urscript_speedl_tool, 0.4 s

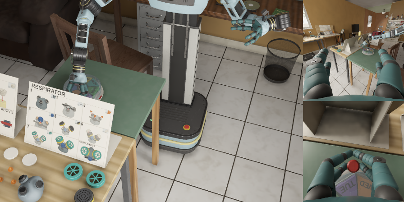R -377 1361 1355, -12 79 -60, -98 -1 19, 0, tips 19 -8 129, 19 6 127, -19 21 131, -19 -21 132. L 405 1055 1475, -94 7 -33, -33 2 94, 112, tips 19 66 131, 19 -66 131, -19 -66 131, -19 66 131. Base. Camera 1451, 0 71 70, 100 0 0

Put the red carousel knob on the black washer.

speedl(in_tool([-0.112, 0.036, -0.181, -0.20, 0.00, 0.27]), a=5) # right
rq_move(255) # right
set_thumb([0.000, 0.010, -0.005]) # right
set_index([0.000, -0.016, -0.007]) # right
set_middle([0.000, -0.015, -0.006]) # right
set_ring([0.000, 0.017, -0.006]) # right
speedl(in_tool([0.001, 0.001, 0.000, 0.00, 0.00, 0.00]), a=5) # left
rq_move(0) # left
set_thumb([0.000, 0.000, 0.000]) # left
set_index([0.000, 0.000, 0.000]) # left
set_middle([0.000, 0.000, 0.000]) # left
set_ring([0.000, 0.000, 0.000]) # left
set_base([0.000, 0.000, 0.000])
